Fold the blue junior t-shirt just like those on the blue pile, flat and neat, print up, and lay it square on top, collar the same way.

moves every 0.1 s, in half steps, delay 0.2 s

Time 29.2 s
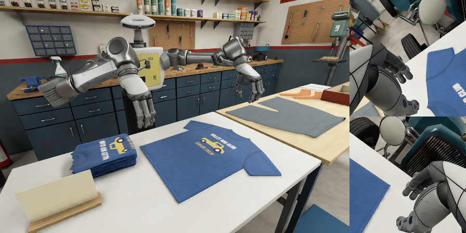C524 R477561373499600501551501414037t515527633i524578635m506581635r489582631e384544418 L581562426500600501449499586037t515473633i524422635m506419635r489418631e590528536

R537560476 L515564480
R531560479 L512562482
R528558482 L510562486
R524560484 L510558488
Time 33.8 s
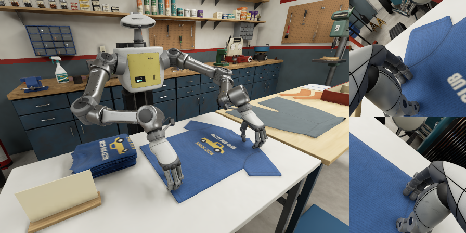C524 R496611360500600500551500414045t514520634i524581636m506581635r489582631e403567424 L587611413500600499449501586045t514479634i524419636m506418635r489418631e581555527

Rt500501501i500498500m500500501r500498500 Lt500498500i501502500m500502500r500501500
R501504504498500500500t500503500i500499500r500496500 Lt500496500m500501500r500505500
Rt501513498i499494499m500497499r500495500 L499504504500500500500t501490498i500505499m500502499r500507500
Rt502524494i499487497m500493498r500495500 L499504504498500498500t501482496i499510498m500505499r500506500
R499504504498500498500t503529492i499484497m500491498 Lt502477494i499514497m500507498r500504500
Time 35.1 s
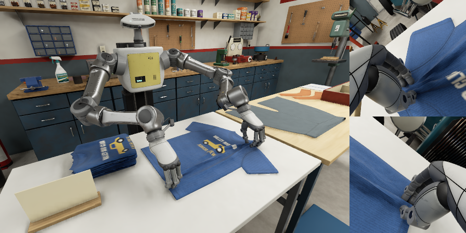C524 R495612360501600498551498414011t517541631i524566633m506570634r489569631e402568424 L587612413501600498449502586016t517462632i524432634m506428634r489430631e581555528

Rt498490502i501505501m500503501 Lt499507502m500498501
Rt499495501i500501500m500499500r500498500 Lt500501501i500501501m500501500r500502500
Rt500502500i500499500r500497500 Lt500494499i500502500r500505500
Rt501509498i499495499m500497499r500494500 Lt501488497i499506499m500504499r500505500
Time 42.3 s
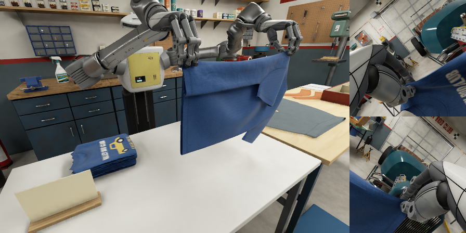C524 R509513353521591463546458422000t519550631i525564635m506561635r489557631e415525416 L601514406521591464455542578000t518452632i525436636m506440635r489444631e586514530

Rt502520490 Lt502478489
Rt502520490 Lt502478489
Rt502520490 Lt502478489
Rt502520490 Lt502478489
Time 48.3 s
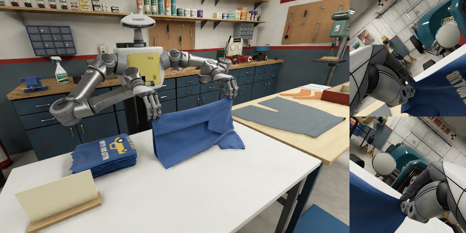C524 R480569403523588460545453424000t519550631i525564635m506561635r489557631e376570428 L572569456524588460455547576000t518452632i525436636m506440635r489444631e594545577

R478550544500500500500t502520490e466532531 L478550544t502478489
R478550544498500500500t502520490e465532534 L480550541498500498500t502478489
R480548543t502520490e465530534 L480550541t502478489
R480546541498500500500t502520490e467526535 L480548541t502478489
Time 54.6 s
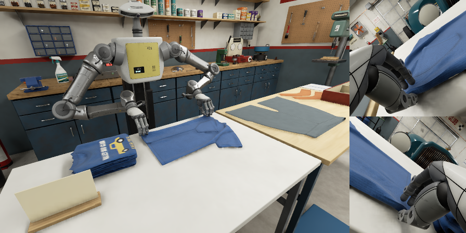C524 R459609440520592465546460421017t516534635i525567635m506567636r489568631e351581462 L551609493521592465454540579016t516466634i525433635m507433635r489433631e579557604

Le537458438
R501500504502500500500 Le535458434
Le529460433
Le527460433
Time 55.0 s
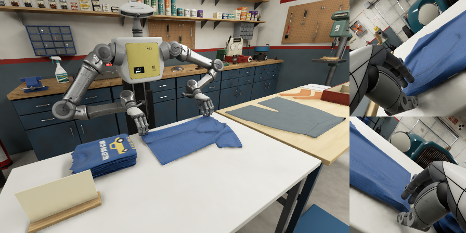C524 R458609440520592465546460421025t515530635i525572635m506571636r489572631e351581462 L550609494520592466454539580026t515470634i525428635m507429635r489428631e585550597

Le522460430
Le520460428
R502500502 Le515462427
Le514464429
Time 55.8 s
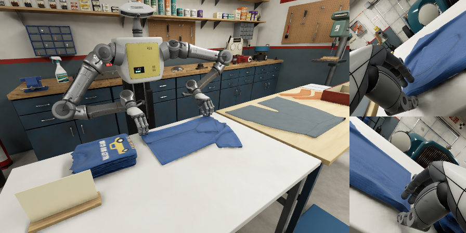C524 R458609441520592466546461420026t515530635i525572635m506571636r489572631e351581462 L550609494520592466454539580026t515471634i525428635m507428635r489428631e594531574

R498476510507500505500 L498478510507500505500e502478490
R501470504509500507500 L499472504509500507500
R504466497511500506500 L504466497511500506500
R509464493513500506500 L507464493513500506500
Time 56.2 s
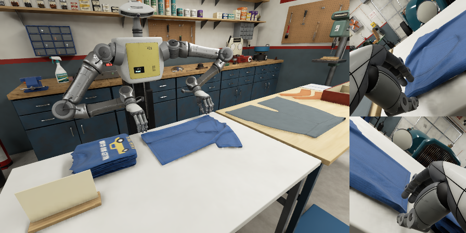C524 R457605443517594470547465419030t515528635i525573635m506574636r489574631e352581461 L549605496517594470453535581030t515472634i525426635m507426635r489426631e595526574

R515462492511500506500e534530513 L508466487513502506500e505430453
R516462484511500508500e552574561 L511466480513502508500e500394421
R514464472514500510500e560556538 L520464473513498508500e494390430
R517466465514502510500 L524464468515498508500e492424461
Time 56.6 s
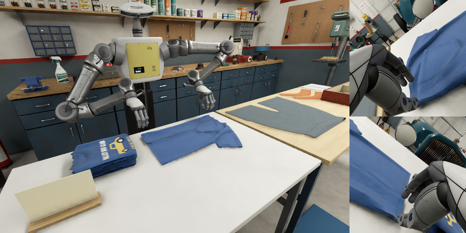C524 R459597441512597479549476416030t515528635i525574635m506574636r489574631e358583458 L550597494512597480452524584030t515472634i525426635m507426635r489426631e596515573

R523470464513502508500 L525470464515500508500e493454481
R522478472509500505500 L520478471509500507500e496476484
R512488488 Le500492484
L502496502500500500500
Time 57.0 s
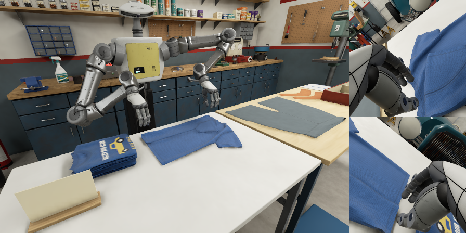C524 R462590433506599490550489414030t515528635i525574635m506574636r489574631e371589458 L555590487506599490450511586030t515472634i525426635m507426635r489426631e595497567

hold
hold
hold
L502504502
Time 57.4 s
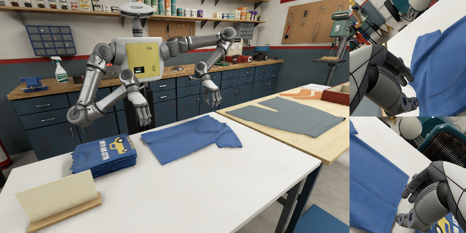C524 R463589432505599491550489414030t515528635i525574635m506574636r489574631e373588456 L555589486505599491450510586030t515472634i525426635m507426635r489426631e595496568

R502502502
hold
L501502504
hold
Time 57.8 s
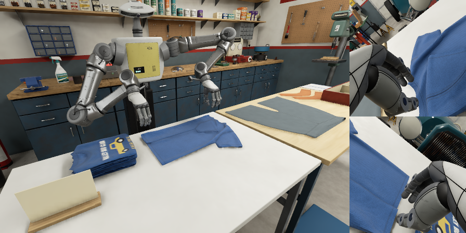C524 R463589432505599490550489414030t515528635i525574635m506574636r489574631e373588456 L555589485505599491450510586030t515472634i525426635m507426635r489426631e595496568

hold
R504500499502500502500 L503500495
R509498493 L506496485502500500500
R515498480502500502500 L509494468504500501500
R520498471505500503500 L511492454505500503500
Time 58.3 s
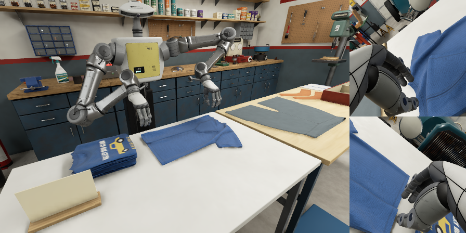C524 R464589431505600491550490414030t515528635i525574635m506574636r489574631e374588456 L556589484505599491450510586030t515472634i525426635m507426635r489426631e595496567

R523498462507500505500 L513490439505500503500
R526496458507500503500 L515492435507500505500e485474425
R528496457507500503500 L516492431507500503500e482474420
R528498457505500503500 L516492431505500503500e480482422
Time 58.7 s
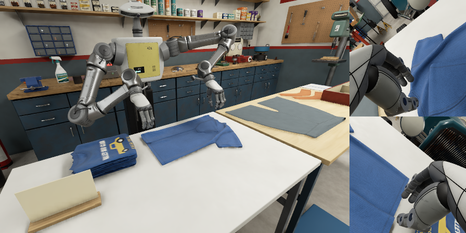C524 R468589424502600496550495414030t515528635i525574635m506574636r489574631e378585452 L558588473503600495450505586030t515472634i525426635m507426635r489426631e594493560

R528498457502500502500 L516496431502500502500e481490426
R528498457502500500500 L516498433502500502500e479496426
R528500457 L518500431e477500425
R526504458 L518502431e475504425
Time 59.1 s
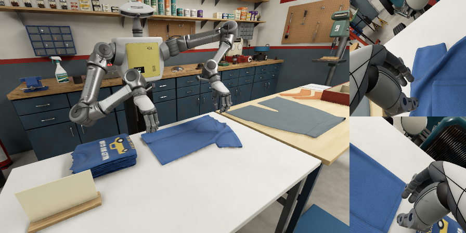C524 R474589414500600500550500414030t515528635i525574635m506574636r489574631e384582446 L562587457500600500449500586030t515472634i525426635m507426635r489426631e591489548

R528512455 L518508429e475514425
R527516453 L519514426e472520423
R528522455 L519522426e468524420
R526528460498500500500 L520528428
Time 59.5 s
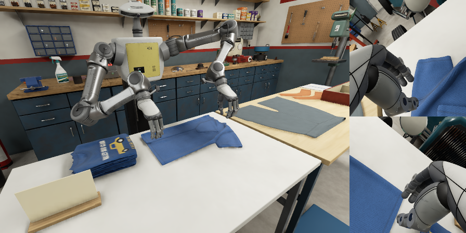C524 R480590404500600500550500414030t515528635i525574635m506574636r489574631e389579443 L565587441500600500450499586030t515472634i525426635m507426635r489426631e587488536

R523532464 L519532435
R520534469 L518536443
R517536477 L516542455
R512540486 L513546466
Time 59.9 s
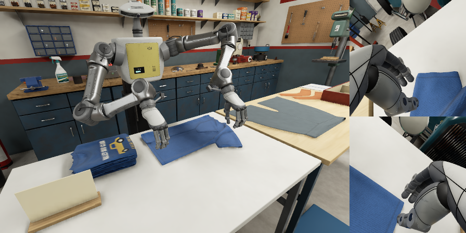C524 R485597394499600500550501414030t515528635i525574635m506574636r489574631e393578441 L569594425499600501450499586030t515472634i525426635m507426635r489426631e582493523

R507542493 L511550478e473550453
R505540495 L508552487e473550457
R504528497 L503542493
R502520500 L502528500
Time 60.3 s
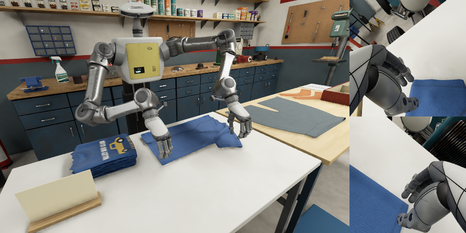C524 R488606390500600500551500414030t515528635i525574635m506574636r489574631e395579442 L572603417500600500450499586030t515472634i525426635m507426635r489426631e578502516

L502514502
hold
hold
L501500506
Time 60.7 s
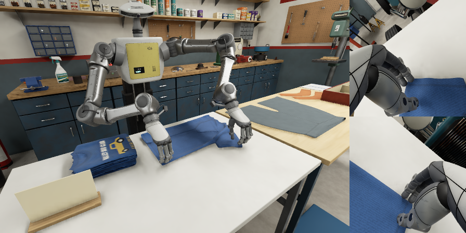C524 R488609390500600500550500414030t515528635i525574635m506574636r489574631e395580444 L572608416500600500449500586030t515472634i525426635m507426635r489426631e577507513

hold
R501500504
L499500506
R499498504
hold
L501500506
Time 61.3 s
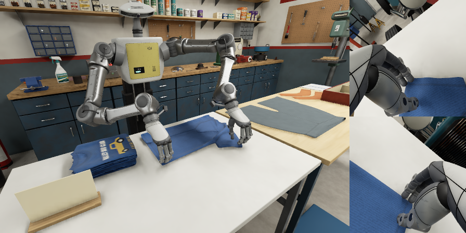C524 R488609390500600500550500414030t515528635i525574635m506574636r489574631e395581444 L572608416500600500449500586030t515472634i525426635m507426635r489426631e578507514

hold
L501500504
R501504504 L501504504
R501508504 L501512504
R501512504498500498500 L499516506498500498500
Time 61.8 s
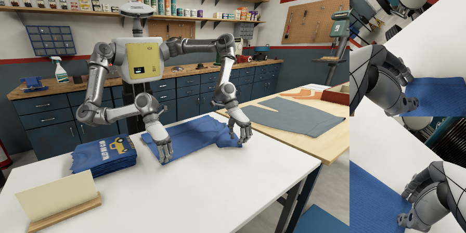C524 R488609390500600500550500414030t515528635i525574635m506574636r489574631e394581444 L572608416500600500449500586030t515472634i525426635m507426635r489426631e578507514

R501512504 L499516506
R501508504 L501514506
R501506504 L501510504
R501506504
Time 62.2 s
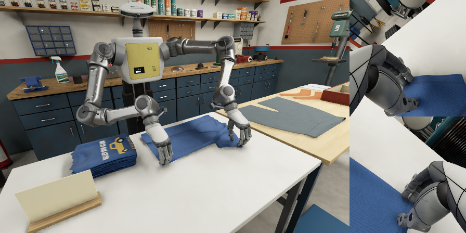C524 R488611390501600499550498414030t515528635i525574635m506574636r489574631e394582445 L572611417501600499450501586030t515472634i525426635m507426635r489426631e578510514

hold
R501506504t500502500m500499500r500497500 Lt500499500r500502500
R501506506t501506499i500498500m500498500r500494500 L499506506t501492498i500503499m500502499r500505500
R499506508t501514497i499493499m500496499 Lt501483496i499508498m499505499
Rt502522493i499488497m500493498 L499504506t502475492i499514496m499507498
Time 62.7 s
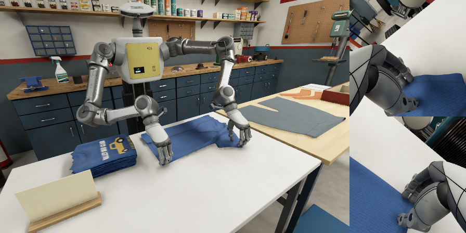C524 R487611390501600499550499414029t515529634i525574635m506574636r489574631e394582445 L572611417501600499450502586030t515472634i525426635m507426635r489426631e578511514

R499504506t502526490i499485495m500492497r500498500 L499504508t502477491i499513496m500507498
R497502507t501519492i499489496m500493498r500498500 L499502508t501484493i499510497m500506498r500503500
R497500508t500512495i499492497m500495499r500497500 L499500508t500489496m500504499
Rt500512495i499491497 L497500508t500489496i499509498m500503500r500503500
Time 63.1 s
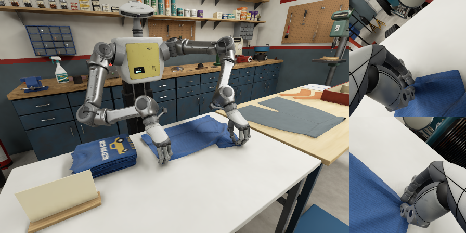C524 R487612391501600499550499414001t519548629i524563633m506567633r489568631e393582445 L572612417501600499449501586001t519452629i524437632m506433633r489431631e578511514

R499500506t500513495i499489497m500496499r500497500 Lt500488495i499510497m500503500r500503500
R499500506t500513494 L499502506t500488495i499512497m500504500r500503500
R499502506t500514494i498487496m500495499r500497500 L499502506t500487494i498512496m500504499r500503500
R499502506t501515494 L497502508t500486494i498513496m500504499r500503500
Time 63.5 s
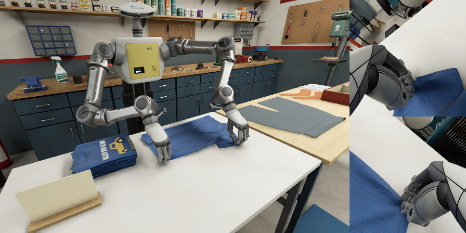C524 R487612392501600499550498414000t519550629i525564634m506563633r489565631e393583446 L571612418501600499450502586000t519451629i524436633m506437633r489435631e578511515

R499502506t501515494r500498500 Lt501485493i498513495r500503500
R499502506t501516493i498486495m500495498r500498500 L499504506t501485493m500503499
Rt501516493i498485495 L499504506t501484493i498514495m500504499
Rt501516492m499494498r500498500 Lt501484493
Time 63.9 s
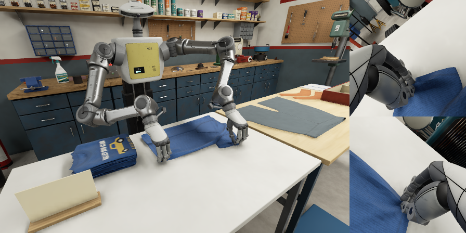C524 R486612392501600499550498414000t519550630i524564634m507562634r489562631e392583446 L571612419501600499450502586000t519451630i524437634m506439633r489438631e579511515

Rt501516492i498484494 Lt501484493i498515495r500501500
Rt501517492 L501504506500500500500t501484492
Rt501517492m500494498 Lt501483492m500505498r500502500
Rt501517492i498484494r500499500 Lt501483492i498516494
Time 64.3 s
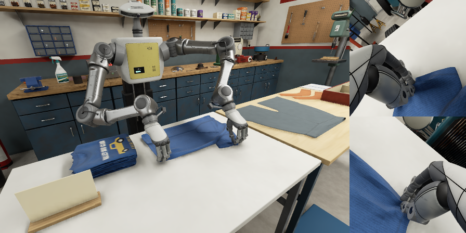C524 R486612393501600499550498414000t519550631i524564635m506561634r489560631e392583446 L571612419501600498450502586000t519450630i524437635m507440633r489440631e579511516

Rt501517492 Lt501483492
Rt501518491i498483494 Lt501482492m499505498
Rt501518491m500494497 Lt501482492
R499502504498500500500t501518491 L499500504500500500500t501482492
R499500504496500499500t501518491r500499500 L499494504498500498500t501482491i498517493m500505498r500501500
R501496504496500499500t501519491 L499484506495500497500t501482491
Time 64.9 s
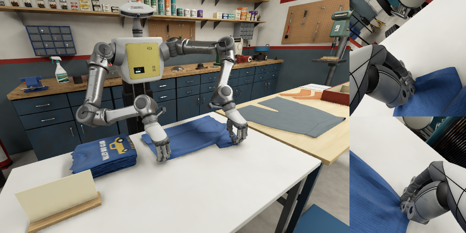C524 R486612393501600498550498414000t519550631i525563635m506561634r489559631e392583446 L571611419501600498449502586000t519450631i524437635m506441633r489442631e579511516

R499492506493500497500t501519491 L499474508493500497500t501482491e497492490
R499488506491500495500t501519491 L498466512491500495500t501482491m500505498
R497484508491500495500t501519491 L494462515491500495500t501482491
R497484508491500495500t501519491m499493498e488496500 L491460520491500495500t501481491
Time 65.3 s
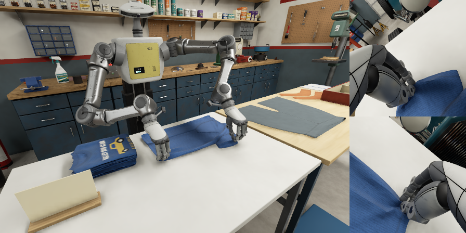C524 R486611393503600494550493414000t519550631i525563635m507561634r489558631e391584447 L571607419503600494450506586000t519450631i524437635m506441633r489442631e580509518

R498484510489500494500t501519491 L489460524489500494500t501481491
R496486511489500494500t501519491i497483493m500493497 L488462526489500494500t501481491
R496488513489500496500t502519491r500499500 L484464531491500495500t501481491
R496488515489500494500t502519490i497482493 L483466535491500495500t501481491r500501500e503490508
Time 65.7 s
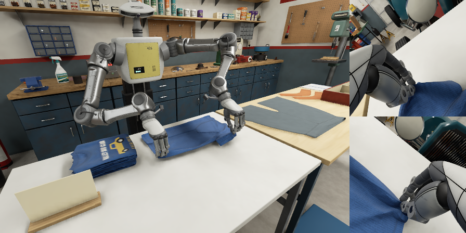C524 R486607394507599488550486414000t519550631i525564635m506560635r489558631e388584448 L569599422507599488450514585000t519450631i524437635m506441634r489442631e584506523

R494488515489500494500t502519490 L481470537489500494500t501481491i498518493e505494509
R492490515489500496500t502519490 L480472539489500494500t501481491e505498509
R494490515489500496500t502520490 L480474541489500496500t501481491m500506498e503500508
R494496517489500494500t502520490 L478482544491500495500t501481491
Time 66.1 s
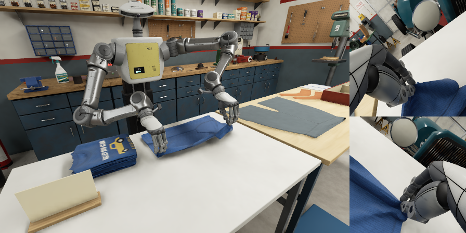C524 R484604396512597479549476416000t519550631i524564636m507560634r489557631e385587451 L565590429513597479451525584000t519450631i524437635m506441634r489443631e587503530

R494494515489500494500t502520490 L478484544491500495500t501481491
R492494515491500495500t502520490 L478490542491500495500t502481490i498519493r500501500
R494496515491500495500t502520490 L480492539491500495500t502480490
R496500513493500495500t502520490 L481496535493500495500t502480490m499506497e499508492
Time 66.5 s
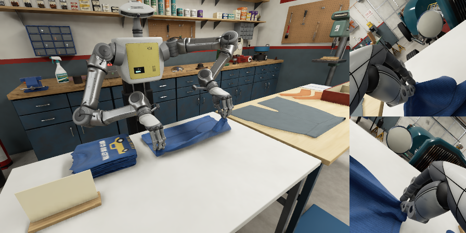C524 R483603398516595472547468418000t519550631i524564636m507560634r489557631e381589455 L560586437516595473452532582000t519450631i525437636m507441634r489443631e589503535

R496500513493500497500t502520490 L486498530495500497500t502480490m499507497
R498500510t502520490 L491500522495500497500t502480490i495517493
R499500506498500498500t502520490 L496502513t502480490
Rt502520490 Lt502480490r500501500
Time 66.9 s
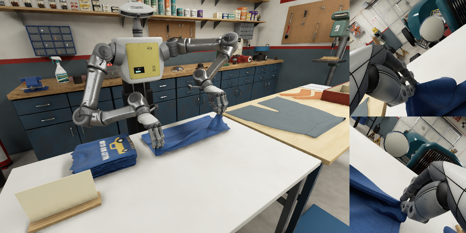C524 R482602400519593467546462420000t519550631i524564636m507559634r489557631e379591459 L556584444519593467453538580000t519450631i527439636m506442634r489444631e590505538

Rt502520490 L501502504t502480490
Rt502520490 Lt502480490i496518492
Rt502520490 Lt502480490
Rt502520490 Lt502480490
Rt502520490 Lt502480490
Rt502520490 Lt502479490
Rt502520490 Lt502480490
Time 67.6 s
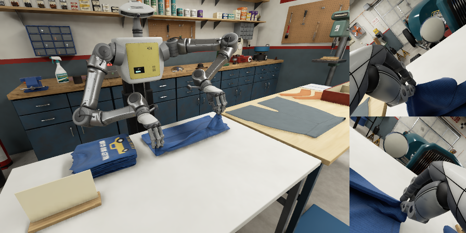C524 R482602401520592466546461420000t519550631i524564636m507559634r489557631e378591459 L556584445520592466453539579000t519449631i524437636m506442634r489445631e590506539

Rt502520490 Lt502480490
Rt502520490 Lt502480490
Rt502520490 Lt502480490
Rt502520490 Lt502480490
Rt502520490 Lt502480490
Rt502520490 Lt502481490
Rt502520490 Lt502481490
Rt502520490 Lt502481491
Rt502520490 Lt501481491
Rt502520490 Lt501481491
Rt502520490 Lt501481491
Rt502520490 Lt501481491
Rt502520490 Lt501481491
Rt502520490 Lt501481491
Rt502520490 Lt501481491
Rt502520490 Lt501481490
Rt502520490 Lt501481490i497521492m500507497
Rt502520490 Lt501481490
Rt502520490 Lt501481490
Rt502520490 Lt502481490i497522491r499501500
Rt502520490 Lt502480490
Rt502520490 Lt502480490r500501500
Rt502520490 Lt502480490
Rt502520490 Lt502480489m500507496
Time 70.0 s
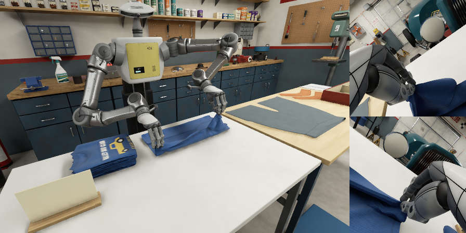C524 R482602401520592466546461420000t519550631i524564636m507559634r489557631e378591459 L556584445520592466453539579000t519449632i524436637m506442635r489446631e590506539

Rt502520490 Lt502480489
Rt502520490 Lt502480489
Rt502520490 Lt502480490
Rt502520490 Lt502480490
Rt502520490 Lt502479490
Rt502520490 Lt502479490
Rt502520490 Lt502480490
Rt502520490 Lt502480490
Rt502520490 Lt502480490
Rt502520490 Lt502480490
Rt502520490 Lt502480490
Rt502520490 Lt502480490
Rt502520490 Lt502480490
Rt502520490 Lt502480490
Rt502520490 Lt502480490
Rt502520490 Lt502480490
Rt502520490 Lt502480490
Rt502520490 Lt502480490
Rt502520490 Lt502480490
Rt502520490 Lt502480490
R501500506t502520490 L499502506t502480490
R498500510496500501500t502520490 L494502515498500498500t502480490
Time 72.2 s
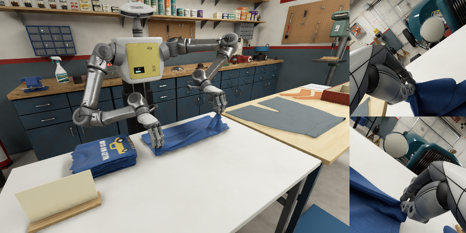C524 R482602401520592466546461420000t519550631i524564636m507559634r489557631e378591459 L556584445520592466453539579000t519448631i524436637m506442634r489446631e590506539

R494500515494500499500t502520490 L488504526496500499500t502480490
R492500515493500497500t502520490 L483504533493502497500t502480490
R494500515493500495500t502520490 L481504537491500495500t502480490e498520488
R494504515491500495500t502520490 L480508541491500495500t502480490e496522486
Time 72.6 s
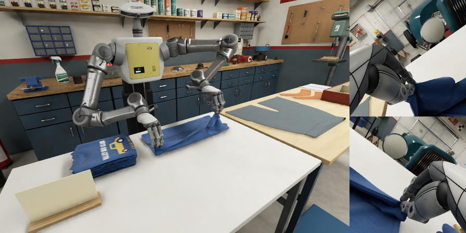C524 R481602402520591464546459421000t519550631i524564636m507559634r489557631e377592461 L554585448521591464454541579000t519448631i524436637m506442634r489446631e591507540

R492504517491498495500t502520490 L478514542491500495500t502480490
R493506519491500495500t502520490 L478518544491500495500t502480490
R494506517493500497500t502520490 L478520544493500497500t502480490
R494508517496500499500t502520490 L480526541t502481490e494532487
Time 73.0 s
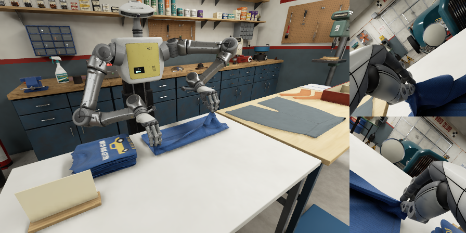C524 R479602405524588459544452424000t519550631i524564636m507559634r489557631e374594465 L549586456524588458456548576000t519448631i524436637m506442634r489446631e591512541

R494508515t502520490 L479528537t502481490e491528481
R494510513t502520490 L481530533t502481490e489532481
R496510511t502520490 L485534533t502481490e492534487
R498510510t502520490 L488534528t502481490e490532485
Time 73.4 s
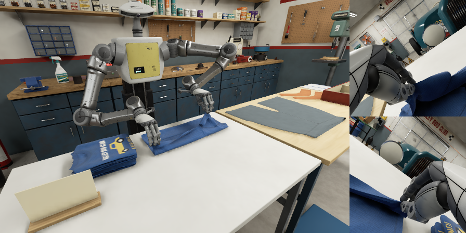C524 R477604408525586456544450425000t519550631i524564636m507559634r489557631e372596470 L544591464525587457456550575000t519448631i524436637m506443634r489446631e591520541

R498510510t502520490 L489534524t502481490
R497510508t502520490 L493532519t502481490
R499510506t502520490 L494532515t502481490
R499510506t502520490 L496530511t502481490
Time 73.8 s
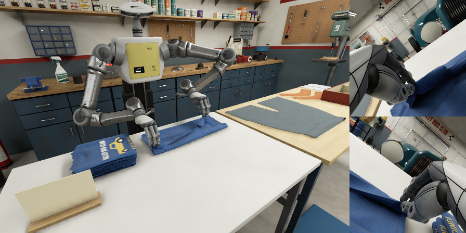C524 R477606409525586456544450425000t519550631i524564636m507559634r489557631e370596472 L542598469525587457456550575000t519448631i524436637m506443634r489446631e590527541

R499508504t502520490 L497528508t502481490e489518481
R501506504t502520490 L497524507t502481490
R500506502t502520490 L499518504t502481490
Rt502520490 L501510504t501481490
